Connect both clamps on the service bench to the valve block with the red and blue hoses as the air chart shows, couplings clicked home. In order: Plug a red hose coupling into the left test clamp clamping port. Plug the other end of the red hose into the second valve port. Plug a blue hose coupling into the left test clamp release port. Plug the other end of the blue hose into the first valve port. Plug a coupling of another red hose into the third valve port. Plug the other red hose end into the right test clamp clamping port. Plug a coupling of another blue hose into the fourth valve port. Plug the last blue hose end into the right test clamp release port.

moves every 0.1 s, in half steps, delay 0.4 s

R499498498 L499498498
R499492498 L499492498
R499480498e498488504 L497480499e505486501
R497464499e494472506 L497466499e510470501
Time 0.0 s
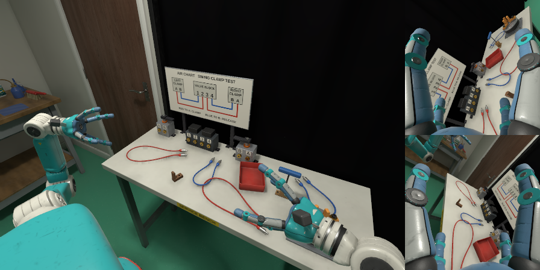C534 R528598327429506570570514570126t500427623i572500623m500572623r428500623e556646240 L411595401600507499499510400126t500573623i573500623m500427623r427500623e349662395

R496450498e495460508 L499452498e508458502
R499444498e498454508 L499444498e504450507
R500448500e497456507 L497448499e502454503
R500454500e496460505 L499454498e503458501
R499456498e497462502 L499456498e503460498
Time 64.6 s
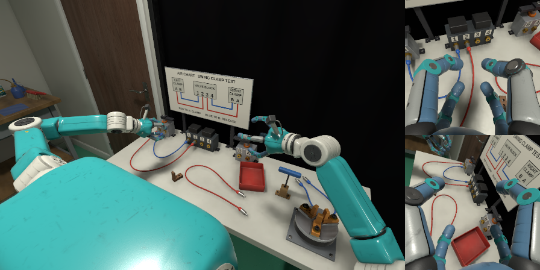C534 R538604393448532579584536540082t500448623i544500623m500544623r456500623e586624291 L448629450561554558577441475037t500525623i525500623m500475623r475500623e344598401

R501568545478544510500t500509499i483500496m500483496r517500496
R501566545480544512500t500502500i499500500m500499500r501500500
R501566548480544512500t500508499i490500498m500490498r510500498
R500562550483544511500t500500501i507500502m500507502r493500502e434544557
R501560551483544511500i505500501m500505501r495500501e417552558
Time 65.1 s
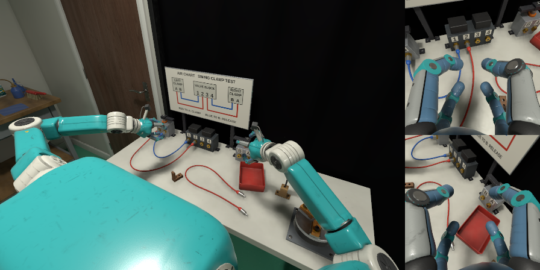C534 R538625406478549584589546497058t500463623i534500623m500534623r466500623e579629302 L448629450561555558577441475037t500525623i525500623m500475623r475500623e344598401

R505558554483544514500e406546559
R503556555484542516500t500499500e404534558
R503560547488534511500e411532543
R503560534492526506500e421530525
R501550517496514505500e440528509
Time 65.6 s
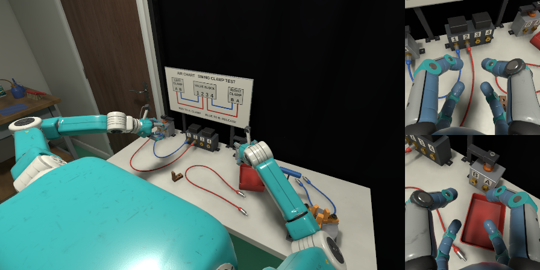C534 R539641418502562579575550458055t500465623i534500623m500534623r466500623e565638314 L448629450561555558577441475037t500525623i525500623m500475623r475500623e344598401

R500536506499506502500e459524499
R503520500e477516496
Re491504498
R498496499
hold
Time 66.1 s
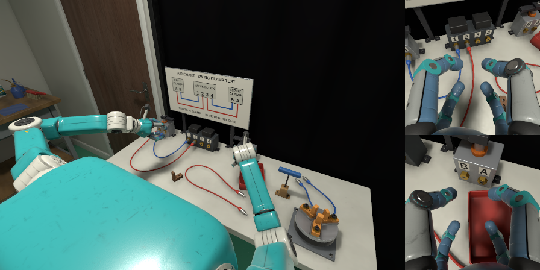C534 R539658427515570570559551437058t500464623i535500623m500535623r465500623e542648323 L448629450561555558577441475037t500525623i525500623m500475623r475500623e344598401

hold
hold
R498494499
hold
hold
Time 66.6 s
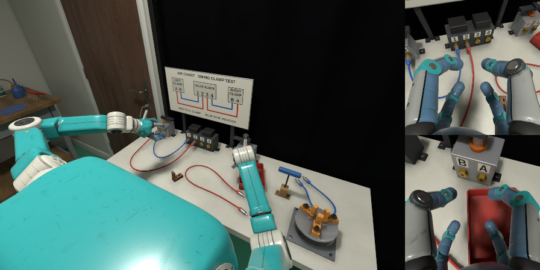C534 R539659427515569570559551437058t500464623i535500623m500535623r465500623e540648322 L448629450561554558577441475037t500525623i525500623m500475623r475500623e344598401

hold
R497510503500498500500t500509500i492500500m500492500r508500500e487508500
R495524509500496500500t500505499i493500499m500493499r507500499e476512501
R492540509500494500500t500519493i473500490m500473490r527500490
R494546508t500505500i495500500m500495500r505500500
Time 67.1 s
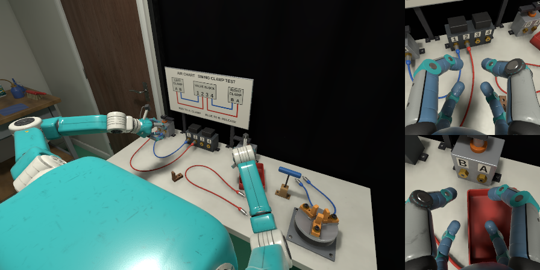C534 R539658427515569570559551437058t500464623i535500623m500535623r465500623e540648322 L448629450561555558577441475037t500525623i525500623m500475623r475500623e344598401

R496546505500498500500i499500502m500499502r501500502
R499538502t500504500i494500499m500494499r506500499
R498526499t500498501i504500502m500504502r496500502
R498514499i503500501m500503501
R498506499
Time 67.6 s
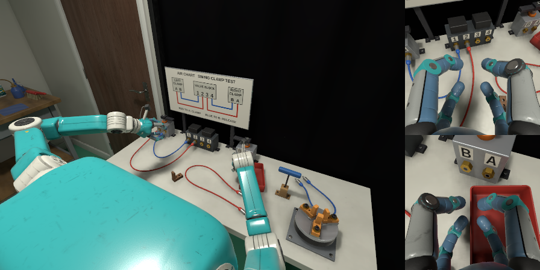C534 R537669429512570571561551439032t500476622i522500621m500522621r478500621e536651321 L448629450561555558577441475037t500525623i525500623m500475623r475500623e344598401

hold
hold
hold
R501498498t500504500i495500500m500495500r505500500
R504500498
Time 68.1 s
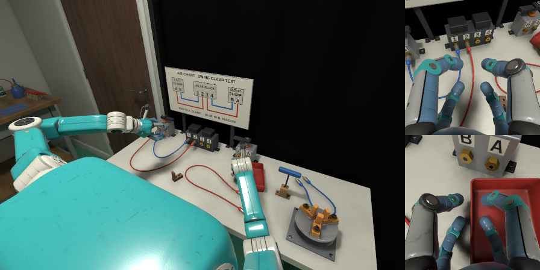C534 R537674429512570571561551439036t500475623i524500623m500524623r475500623e535652320 L448629450561555558577441475037t500525623i525500623m500475623r475500623e344598401

R504500498500498500500t500504500i495500500m500495500r506500500
R501500498t500504500i495500500m500495500r506500500
Rt500504500i495500500m500495500r506500500
R498500499t500504500i495500500m500495500r506500500
Rt500504501i495500500m500495500r506500500
R498498499t500504500i495500500m500495500r506500499
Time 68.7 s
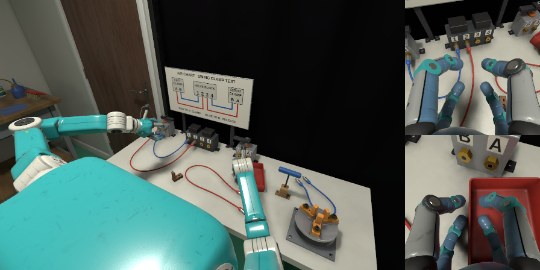C534 R538674429512570571562551440027t500479623i520500623m500520623r480500624e536653320 L448629450561555558577441475037t500525623i525500623m500475623r475500623e344598401

Rt500505500i495500500m500495500r506500499
Rt500506500i494500500m500494500r506500500
Rt500505500i494500500m500494500r505500500
Rt500505500i494500500m500494500r506500500
Rt500505500i494500499m500499499r501500499
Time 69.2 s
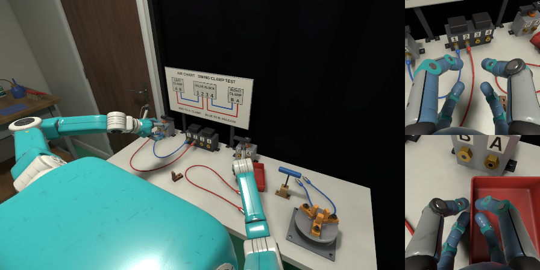C534 R538675429512570571562551440014t500486623i513500623m500513623r488500623e535653320 L448629450561555558577441475037t500525623i525500623m500475623r475500623e344598401

Rt500505500i499500499r500500499
Rt500506499
Rt500514490i476500484m500475484r526500484
Rt500527476i460500462m500459462r541500461
Rt500533463i456500442m500454441r545500441
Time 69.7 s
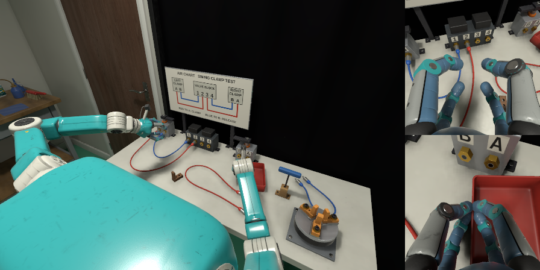C534 R537674429512570571562551440005t500492624i508500624m500510624r490500624e535653320 L448629450561554558577441475037t500525623i525500623m500475623r475500623e344598401

Rt500530467i458500443m500456444
R501498498500502500500t500529469i458500444
R505494497500506500500
R511494496500512500500
R518494497500516500500m500457445e485502503
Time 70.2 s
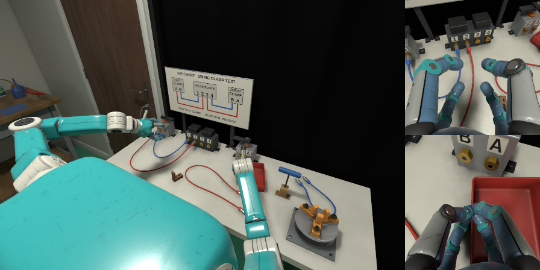C534 R538674429512569571562551440000t500498620i505500622m500507623r492500623e535653320 L448629450561554558577441475037t500525623i525500623m500475623r475500623e344598401

R525496495500522500500e475504505
R529496493500526500500t500526475i460500453m500459454r543500450e466504506
R528496495500526500500t500522481i463500464m500463465r539500461e467500509
R525496495500524500500i464500464e477496509
R522498495500520500500
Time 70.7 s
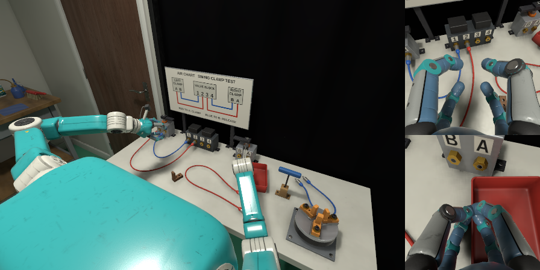C534 R542674429520569569554551433000t500498620i505500622m500507623r492500623e532653321 L448629450561555558577441475037t500525623i525500623m500475623r475500623e344598401

R517498496500516500500i463500463
R510500498500512500500
R504502498m500464465
Rr539500460
Rm500464466
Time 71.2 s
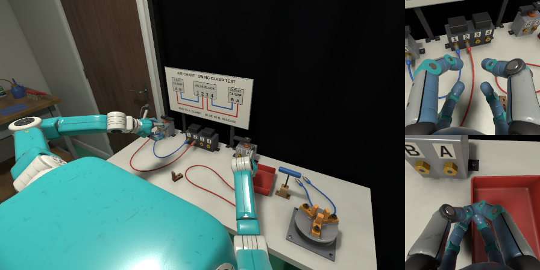C534 R548674427534569564539551424000t500498620i506500623m500507623r492500623e527653322 L448629450561554558577441475037t500525623i525500623m500475623r475500623e344598401

Rt500523479i462500460m500462463r541500457
Rt500526475i459500453m500460456r543500450
Rt500522481i464500465m500464467r538500463
Rt500508495i485500491m500485492r516500491
Rt500499500i501500500m500501500r499500500
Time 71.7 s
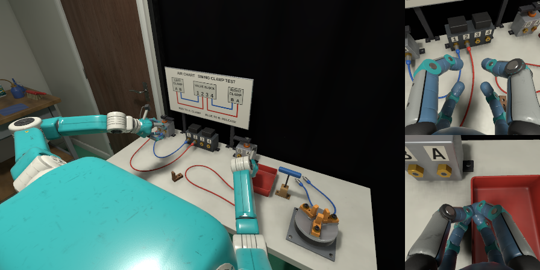C534 R549674428535569563538551423000t500498620i506500623m500507623r492500623e527652323 L448629450561554558577441475037t500525623i525500623m500475623r475500623e344598401

Rt500498500i502500500m500502500r498500500
R501500498t500497499i502500499m500503499r497500499
Rt500497499i502500498m500504499r497500499
Rt500487501i511500499m500513499r488500499
Rt500476503i519500500m500522500r478500499
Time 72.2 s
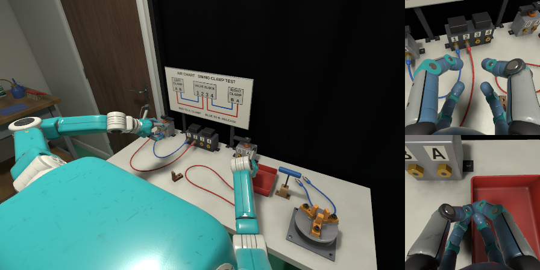C534 R549674427535569563538551423000t500495621i509500624m500509624r490500624e527652323 L448629450561554558577441475037t500525623i525500623m500475623r475500623e344598401

Rt500471502i524500500m500524500r475500499
Rt500481501i519500501m500517501r483500500
hold
Ri505500500
hold
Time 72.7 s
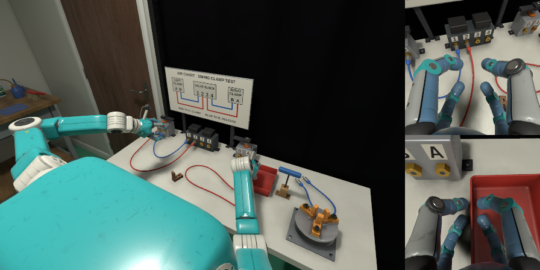C534 R549675427535569563538551423040t500473623i524500623m500526623r472500623e527652323 L448629450561555558577441475037t500525623i525500623m500475623r475500623e344598401

hold
hold
R498494499
hold
hold
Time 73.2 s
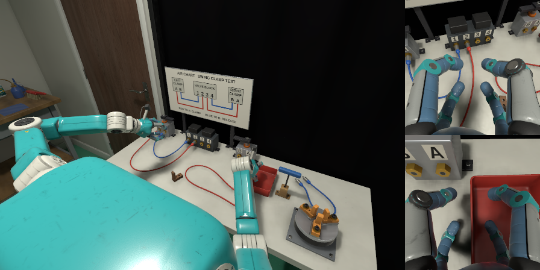C534 R549674427535569563538551423057t500464623i535500623m500535623r464500623e527652323 L448629450561554558577441475037t500525623i525500623m500475623r475500623e344598401

R500496500
R500490500
R500484497
R498476496
R498470496
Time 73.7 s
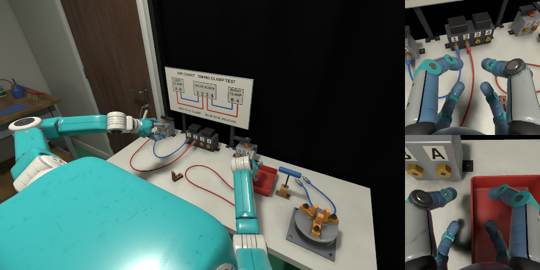C534 R549674427535569563538551423057t500464623i535500623m500535623r464500623e527652323 L448629450561555558577441475037t500525623i525500623m500475623r475500623e344598401

R497460495
R495454493
R495456490
R495464490
R495476490
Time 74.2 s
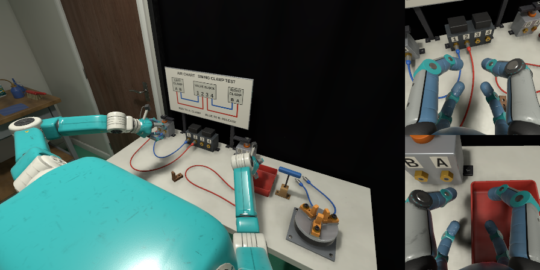C534 R549668427535569563538551423057t500464623i535500623m500535623r464500623e527652324 L448629450561555558577441475037t500525623i525500623m500475623r475500623e344598401

R495482493
hold
hold
hold
R496484492t500508500i492500500m500494500r508500500e506500500 L517504489500510500500t500509500i508500501m500492500r492500500
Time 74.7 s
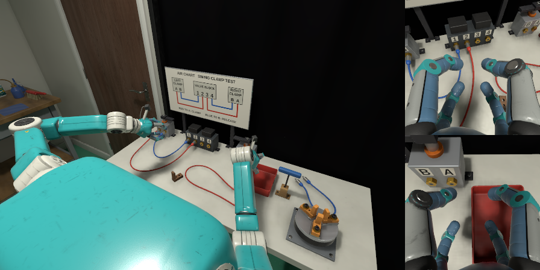C534 R548660425535569563538551423057t500464623i535500623m500535623r464500623e526651324 L448629450561555558577441475037t500525623i525500623m500475623r475500623e344598401

R490470484t500511500i490500500r511500500e504502498 L538512474499520502500t500511500i510500501m500490500r490500500
R487452476t500507500i495500500e498500499 L557520464497530503500t500509500
R484440466t500505500i495500500m500494500r505500500e496500499 L571526456497538503500
R490430447501496498500t500504499i494500498m500493498r505500498e502508491 L584528448497546503500
R502432426503490497500t500516494i476500490m500477490r521500491e514518478 L590528445499550504500
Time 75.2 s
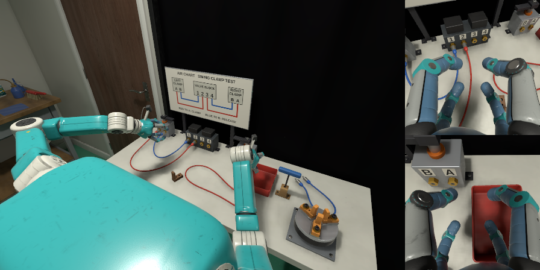C534 R547657423535569563538551423048t500470623i531500623m500532623r469500623e527651324 L452631447565555553575441470048t500531623i530500623m500470624r470500623e346600403

R525446408504484498500t500504499i493500498m500493498r506500498e528528461 L595526444498550506500
R543462400505478497500t500496501i504500502m500503502r496500502e540534447 L595526444498550506500
R552472395505474497500e544536438 L593524445500552506500
R555476395505474497500e546530437 L592520447502552504500
R555478395507474495500t500498501e547524435 L592518447502552504500
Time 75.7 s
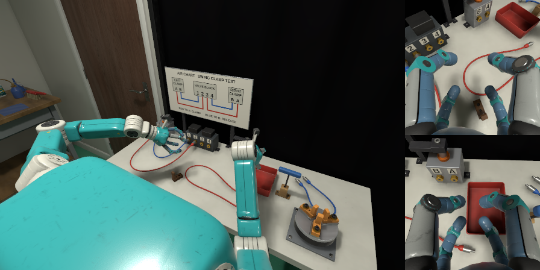C534 R547640408531568567543552427018t500484620i514500618m500515618r486500618e529654320 L475639433577560521559443443057t500535623i535500624m500465623r465500623e361607412

R556480396507474495500 L592518447502552507500
R558482397505474497500 L595520444503552505500
R557482399505474497500e558506426 L599522442503552505500
R555482400507472498500e583494392 L601526439505548504500
R555484400506472500500e591482370 L601528439505544504500
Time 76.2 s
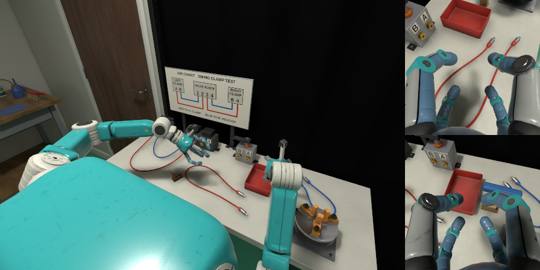C534 R561635383517563576559555441037t500475623i525500623m500525623r475500623e539661306 L499646420575564486532445422057t500535623i535500624m500465623r465500623e382612419

R550484406506474500500e565480385 L581540451505534504500
R543486418506478500500e544480401 L555550466504522501500
R533488436504482501500e528482427 L529548485503510500500
R526490454503486500500 L511536493500504500500
R515494473502492501500 L503520497
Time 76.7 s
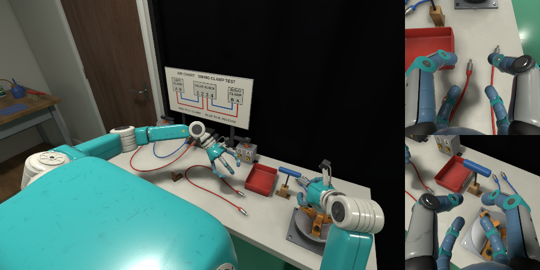C534 R577631357499558582572557461037t500475623i525500623m500525623r475500623e558661282 L525653403558569456497448415057t500535623i535500624m500465623r465500623e418617416

hold
R498498499500500500500
hold
L500500500t500496500i495500500m500505500r504500500
L504512501501502498500t500495500i494500500m500506500r505500500
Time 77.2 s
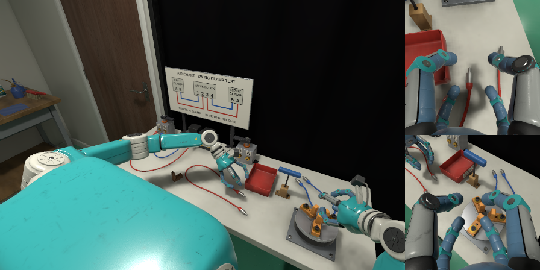C534 R585629344488554583575559472037t500475623i525500623m500525623r475500623e565657265 L531663400554569452490449415057t500535623i535500624m500465623r465500623e430622409

L507528501t500495500
L508542499502504501500t500495500i494500500m500506500r505500500
L507552501t500495500i494500500m500506500r505500500
L503546500t500495500i494500500m500506500r505500500
L500538500t500495500i494500500m500506500r505500500
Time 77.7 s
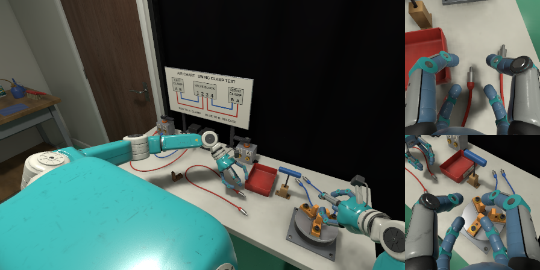C534 R585629344488554583576559472037t500475623i525500623m500525623r475500623e565657265 L532665400554569452489449415050t500532623i531500624m500469623r468500623e431622409

L500524500t500495500i494500500m500506500r505500500
L500514497t500495500i494500500m500506500r505500500
L500508500t500495500i494500499m500506499r505500500
L498508499t500495500i494500500m500506500r504500501
L498508499t500495500i494500500m500505500r503500501
